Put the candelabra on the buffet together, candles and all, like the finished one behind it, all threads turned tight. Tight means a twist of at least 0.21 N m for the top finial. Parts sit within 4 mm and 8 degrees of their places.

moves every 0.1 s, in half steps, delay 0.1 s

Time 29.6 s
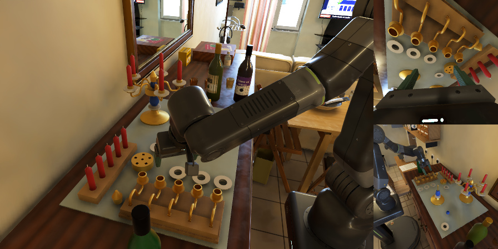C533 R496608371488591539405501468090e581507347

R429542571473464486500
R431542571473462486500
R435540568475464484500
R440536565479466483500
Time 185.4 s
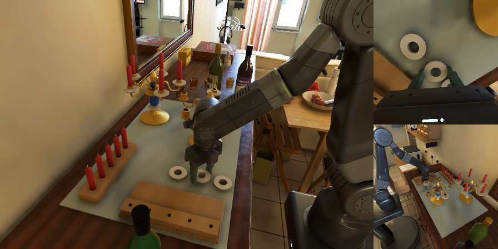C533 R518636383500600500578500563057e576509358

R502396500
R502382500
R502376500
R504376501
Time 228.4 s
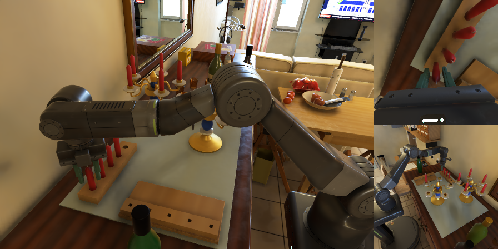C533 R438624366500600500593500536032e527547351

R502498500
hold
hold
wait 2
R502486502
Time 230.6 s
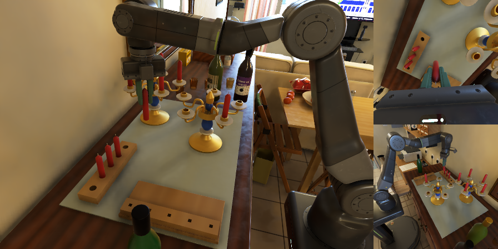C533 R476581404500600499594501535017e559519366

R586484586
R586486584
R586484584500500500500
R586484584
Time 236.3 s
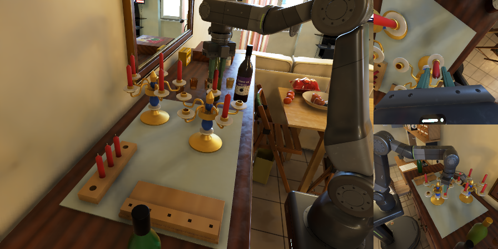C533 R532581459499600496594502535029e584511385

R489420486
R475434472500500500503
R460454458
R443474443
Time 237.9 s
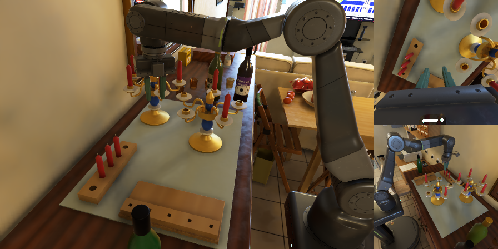C533 R477584410500600499594500535032e560518369

R422550426
R422550426
R422552426502498500500
R427548430
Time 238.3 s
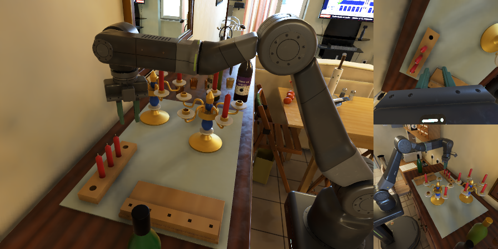C533 R459596394500600499594500535032e546527364

R434544436
R451534452
R466524465
R480512477500500502500
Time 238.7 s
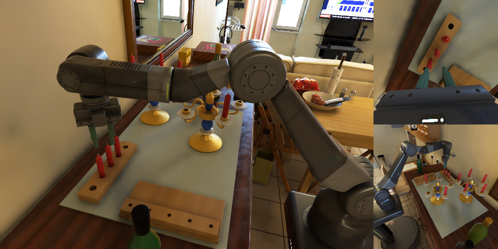C533 R445606381501600500593499536032e534539358

R490506488
R497502496
R500500500
hold
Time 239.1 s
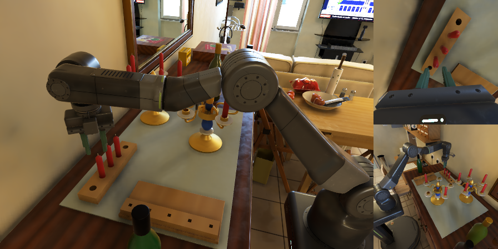C533 R441608377500600500593500536032e531542357

hold
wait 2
R503498504
hold
R503498504
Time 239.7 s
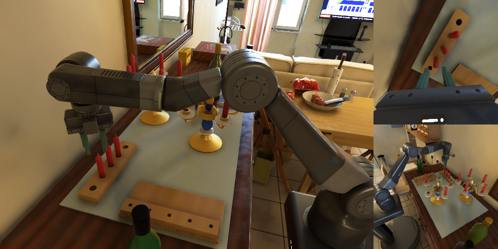C533 R441608378500600500593500536032e531542357

hold
hold
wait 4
R504512499
R504528499
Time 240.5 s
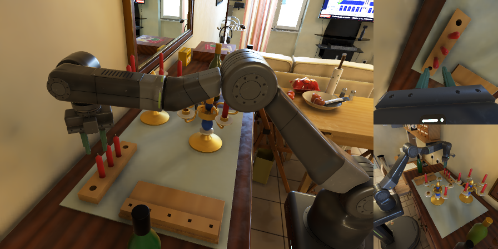C533 R441608378500600500593500536032e531542357

R504544499
R502556502
R502554502
R502542500
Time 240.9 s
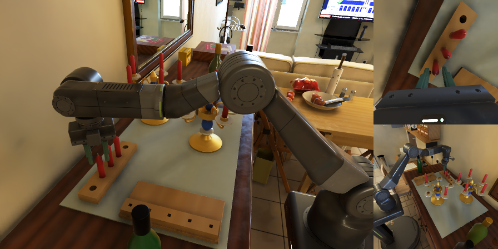C533 R441619378500600500593500536032e530543357

R502524500
R504512499
hold
hold
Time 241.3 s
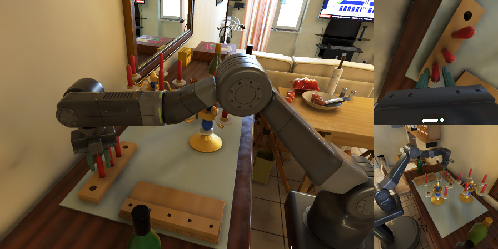C533 R441624378500600500593500536032e529545357

R502496502500500500481
hold
hold
hold
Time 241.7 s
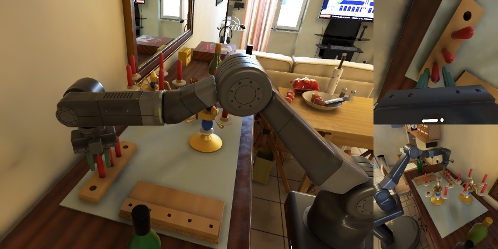C533 R441624378500600500593500536024e529545357

R502500500
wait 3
R502486500
R502470500
R504442501
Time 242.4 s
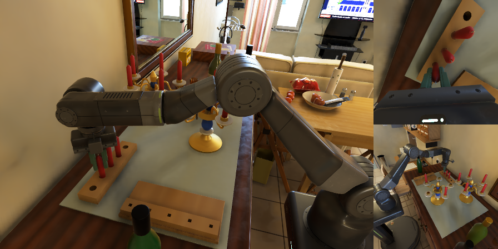C533 R441624378500600500593500536017e529545357

R509422505
R523414514
R541420523
R563428538500500498500
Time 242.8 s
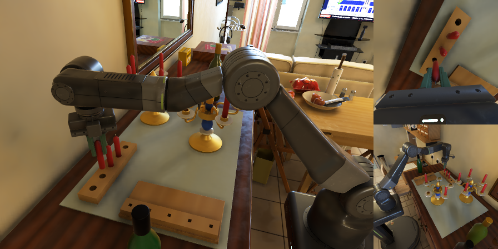C533 R443609379500600500593500536017e533540357

R580438549502500498500
R591444555
R595448558502500498500
R598448560
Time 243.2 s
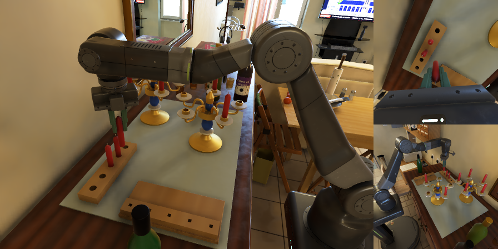C533 R459595389501600501593499536017e547526361

R597448558502500498500
R597448558
R595450558502500498500
R593450557
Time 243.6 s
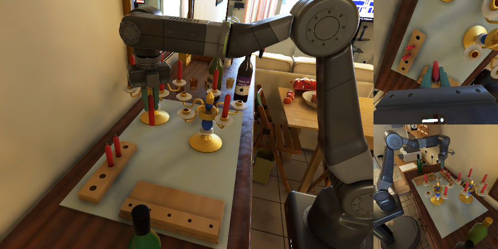C533 R477585400501600501593498536017e564515364

R586454552502500498500
R570464543
R552478531502500498500
R534498518
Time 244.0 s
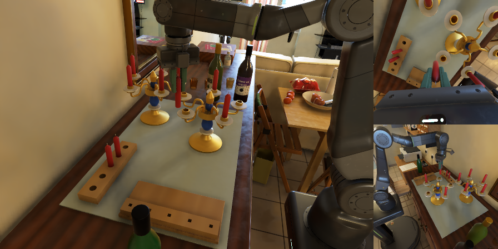C533 R497575412502600502593497535017e577509366

R520514509
R509516503
R504510499
R502504498
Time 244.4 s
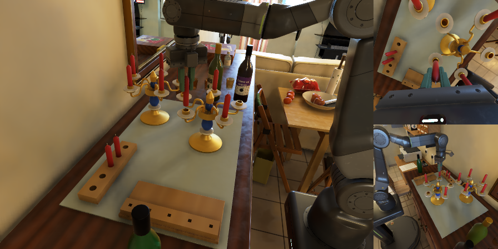C533 R503576416503600502593496536017e580508366

hold
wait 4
R502500498
hold
hold
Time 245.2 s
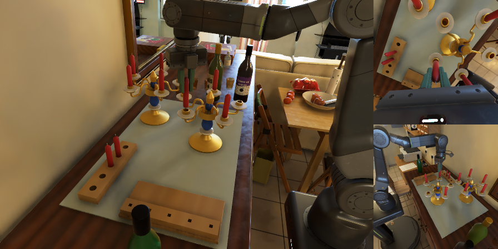C533 R503577415503600503593496536017e580508366

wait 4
R504500497
R504504497
R504506499
R504508499502500500500
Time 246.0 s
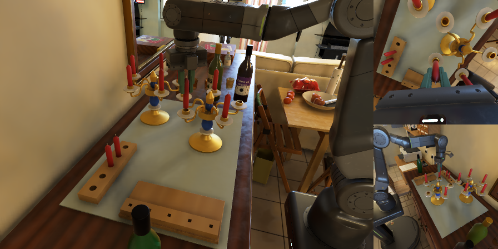C533 R503578415503600503593496536017e580508366

R504508499
R502508498
R502508500
R502510500
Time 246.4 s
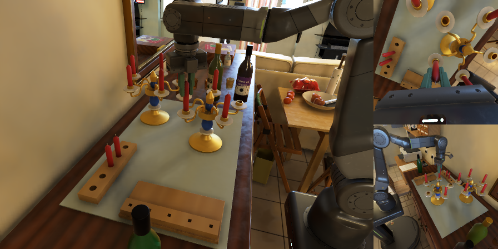C533 R503579415504600503593495535017e580508366

R504508499
R504508499
R504508499
R502508500
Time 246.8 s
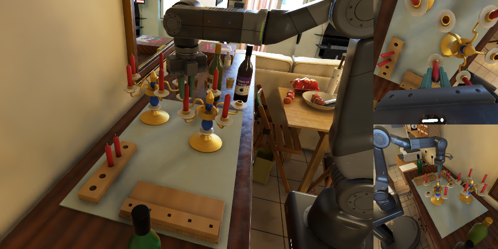C533 R503582415503600503593496535017e580508366

R502508500
R504510499
R504508499
R504506499
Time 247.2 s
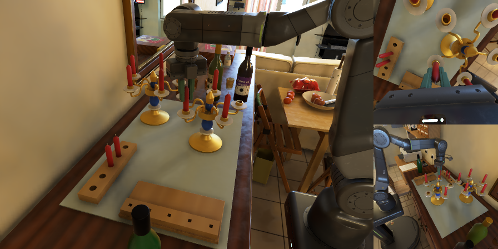C533 R503584415503600503593496535017e579509366

R504504499
hold
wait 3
R502498500500500500512
hold
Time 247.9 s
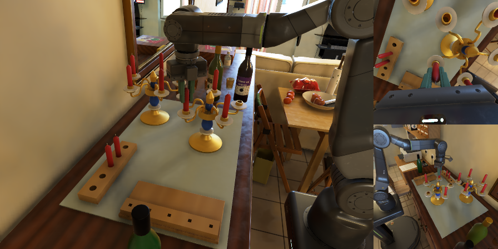C533 R503585415503600503593496535017e579509366

hold
hold
R502496498
R502486498
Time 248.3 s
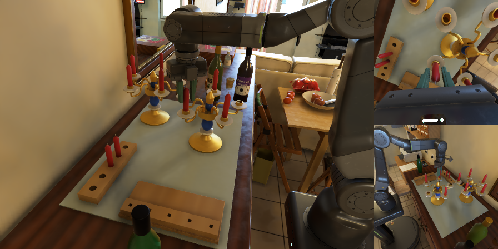C533 R503585416503600503593496535029e579509367

R504470499
R502444498
R497422496
R490420492
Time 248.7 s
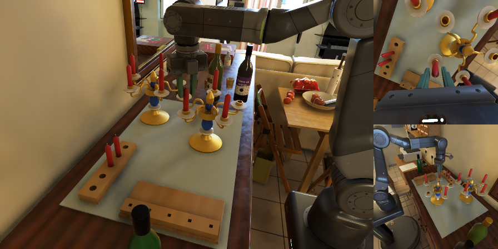C533 R503579416503600503593496535029e580508366

R480434487500500502503
R464462482
R451490478
R436524471498500500500
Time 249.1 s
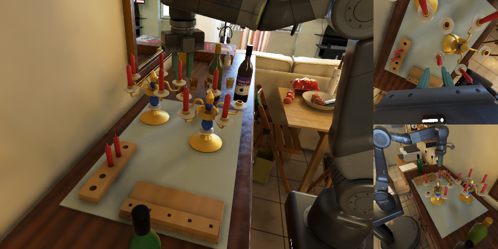C533 R498565413502600503593497536029e578509366

R425550464
R418568462
R414576458498500502500
R414578458
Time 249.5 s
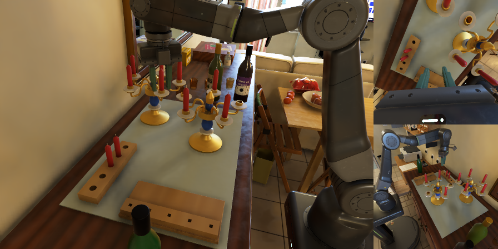C533 R482574406503600503593497535032e565515366

R414578460498500502500
R414578460498500502500
R416576462498500502500
R423570465499500504500
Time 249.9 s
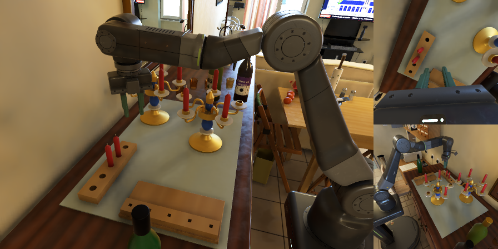C533 R462592398502600501593498536032e548526365

R433562467
R451546476
R467530484
R482516491
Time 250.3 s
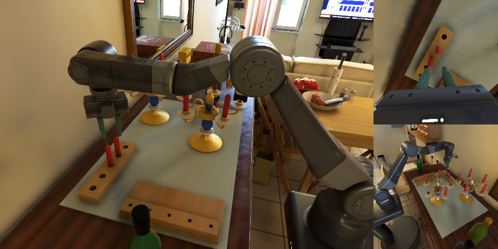C533 R447606391501600501593499535032e535538363

R493508495
hold
R500498502498500500500
hold
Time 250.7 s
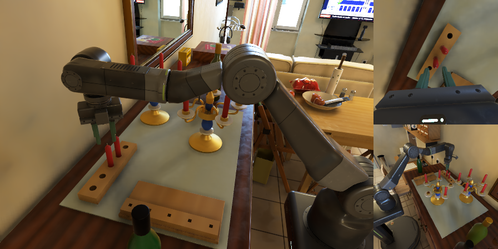C533 R444608390501600501593499536032e533541362

hold
R504498499
hold
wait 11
R502510502500500502500
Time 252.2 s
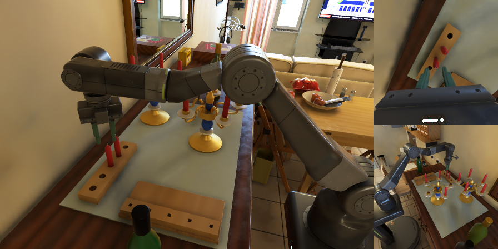C533 R444608390501600500593500536032e533541363

R504526501
R502544502
R502556502
R502554500
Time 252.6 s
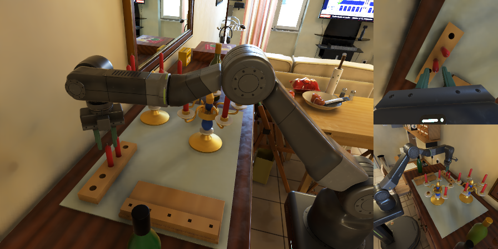C533 R444616390500600500593500536032e532541363

R502542500
R504526499
R502512500
hold
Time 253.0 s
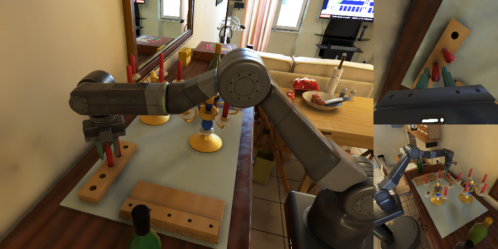C533 R444624390500600500593500536032e531543363

hold
R504498501500500500481
hold
R502498500
hold
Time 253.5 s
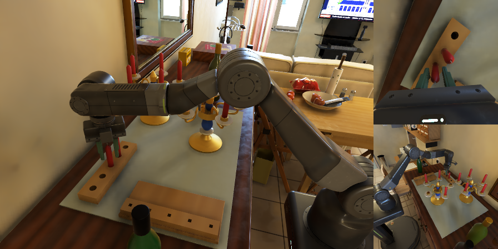C533 R445624390500600500593500536027e531543363

hold
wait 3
R502486500
R502470500
R504446501
